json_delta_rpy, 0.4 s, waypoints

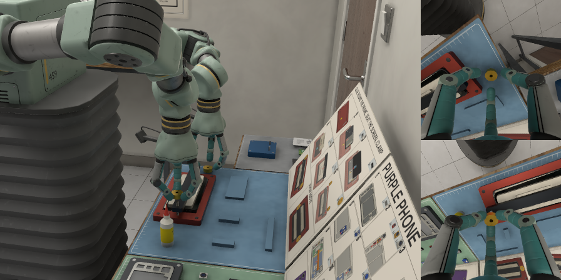R 396 -98 72, 0 0 -100, 75 67 0, 20, tips 0 -18 146, 16 9 146, -15 9 146. L 421 148 32, 0 0 -100, 0 100 0, 42, tips 0 29 147, 25 -15 147, -25 -14 146. Base. Camera 611 -965 583, -15 91 -40, 99 17 2

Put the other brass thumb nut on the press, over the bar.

{"right": {"position": {"x": 0.1, "y": -0.4, "z": 0.0}, "rotation": {"roll": 0.0, "pitch": 0.0, "yaw": -0.1}, "grip": 0.04, "thumb": {"thumb_x": 0.0, "thumb_y": 6.8, "thumb_z": -2.7}, "index": {"index_x": -10.4, "index_y": -5.1, "index_z": -4.9}, "middle": {"middle_x": 9.6, "middle_y": -5.1, "middle_z": -4.5}}, "left": {"position": {"x": -0.5, "y": -0.2, "z": -16.4}, "thumb": {"thumb_x": 0.0, "thumb_y": 0.0, "thumb_z": 0.1}, "index": {"index_x": -0.1, "index_y": 0.1, "index_z": 0.1}, "middle": {"middle_x": -0.9, "middle_y": -0.8, "middle_z": 0.0}}, "base": {"forward": 0.0, "left": -0.1, "turn_left": 0.0}}
